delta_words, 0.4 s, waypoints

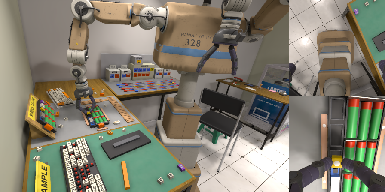R -275 437 756, 13 99 8, 85 -15 51, 12, tips 0 -15 146, 0 14 146. L 294 102 578, 0 100 0, -99 0 -10, 126, tips 0 75 146, 0 -74 147. Base. Camera 482, 4 38 92, 99 -11 0

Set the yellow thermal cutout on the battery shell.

R down 13 tipaway 1 tipleft 1 close 12t500508497i500488495 L right 0 tipaway 0 B500500500
